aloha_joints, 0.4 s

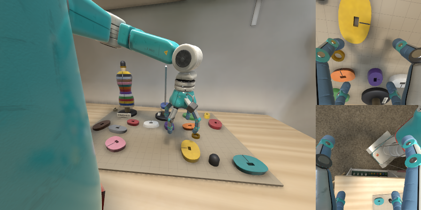R joints 138 63 -99 99 -35 112 148, 312 -222 439, -28 -20 -94, -9 98 -19, 126, tips 0 -73 123, 72 0 123, 0 72 123, -72 0 123. L joints 79 75 -89 123 -99 74 -100, 388 314 80, 6 11 -99, -97 -21 -8, 100, tips 0 57 123, 57 0 123, 0 -57 123, -57 0 123. Torso joints 446. Base. Head 56 18. Camera 129 77 262, 54 78 -31, 82 -57 0
[1.379, 1.302, -1.553, 2.153, -1.732, 1.299, -1.754, 0.79, 0.000, 0.057, 0.123, 0.057, 0.000, 0.123, 0.000, -0.057, 0.123, -0.057, 0.000, 0.123, 2.413, 1.093, -1.735, 1.730, -0.617, 1.961, 2.575, 1.00, 0.000, -0.073, 0.123, 0.072, 0.000, 0.123, 0.000, 0.072, 0.123, -0.072, 0.000, 0.123, 0.446, 0.000, 0.000, 0.000, 0.969, 0.318]

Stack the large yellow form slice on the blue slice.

[1.350, 1.116, -1.518, 2.190, -1.720, 1.282, -1.560, 0.80, 0.000, 0.057, 0.123, 0.056, 0.000, 0.123, 0.000, -0.056, 0.123, -0.057, 0.000, 0.123, 2.414, 1.093, -1.734, 1.731, -0.616, 1.960, 2.576, 1.00, 0.000, -0.073, 0.123, 0.072, 0.000, 0.123, 0.000, 0.072, 0.123, -0.072, 0.000, 0.123, 0.446, 0.000, 0.000, 0.000, 0.967, 0.320]
